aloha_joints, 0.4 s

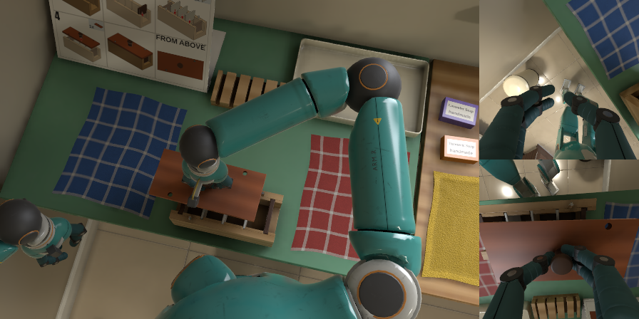R joints 102 47 -84 119 91 -78 36, 364 -47 138, 0 1 -100, 53 84 1, 10, tips 0 -14 145, 12 11 145, -12 16 147. L joints 60 81 -42 136 -89 95 -4, 324 269 157, -2 4 -100, 30 -95 -4, 13, tips 0 16 145, 12 -15 146, -12 -15 147. Torso joints 464. Base. Camera 86 -32 1121, 30 -9 -95, -32 -95 -1
[1.047, 1.414, -0.725, 2.371, -1.557, 1.665, -0.074, 0.11, 0.000, 0.016, 0.145, 0.012, -0.015, 0.146, -0.012, -0.015, 0.147, 1.785, 0.813, -1.471, 2.070, 1.595, -1.353, 0.620, 0.08, 0.000, -0.014, 0.145, 0.012, 0.011, 0.145, -0.012, 0.016, 0.147, 0.464, 0.000, 0.000, 0.000]

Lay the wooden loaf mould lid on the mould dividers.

[1.046, 1.414, -0.726, 2.370, -1.558, 1.665, -0.076, 0.11, 0.000, 0.016, 0.145, 0.012, -0.014, 0.147, -0.012, -0.014, 0.147, 1.775, 0.882, -1.474, 2.287, 1.529, -1.349, 0.748, 0.00, 0.000, 0.007, 0.135, 0.012, -0.001, 0.140, -0.012, -0.003, 0.139, 0.464, 0.000, 0.000, 0.000]
